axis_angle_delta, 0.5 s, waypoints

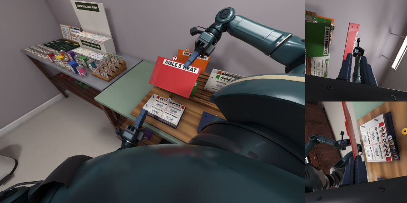R 352 -416 274, 5 72 -69, 30 -67 -68, 2. L 333 -172 136, 37 -78 50, -21 45 87, 18. Base. Head -35 49. Camera 93 -45 515, 54 -38 -75, -58 -81 0

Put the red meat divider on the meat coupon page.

right position: -3.2 8.2 -5.5; rotation: 0.91 0.40 0.00 17.0; gripper: 0.0
left position: 0.5 -1.1 0.7
base: 0.0 0.0 0.0
